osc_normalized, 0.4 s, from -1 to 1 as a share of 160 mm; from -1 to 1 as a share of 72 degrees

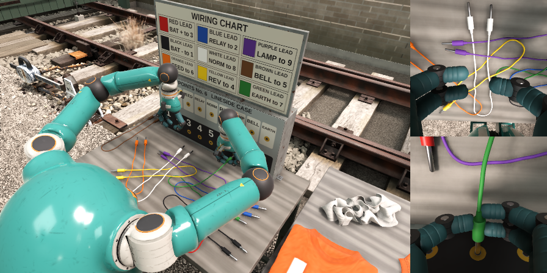R 596 -96 897, 8 0 -100, -8 100 -1, 5, tips 0 -12 128, 12 9 129, -12 11 130. L 504 120 1032, 0 0 -100, 0 -100 0, 21, tips 0 20 129, 12 -19 131, -12 -19 131. Base. Camera -142 -547 1705, 62 48 -62, 62 -79 1

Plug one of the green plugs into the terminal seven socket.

[0.156, 0.000, 0.003, -0.002, -0.011, 0.001, 1.00, 0.000, 0.000, 0.000, 0.000, 0.000, 0.000, 0.000, 0.000, 0.000, 0.000, 0.000, 0.000, 0.000, 0.000, 0.000, 0.66, 0.000, 0.000, 0.000, 0.000, 0.000, 0.000, 0.000, 0.000, 0.000, 0.000, 0.000, 0.000]
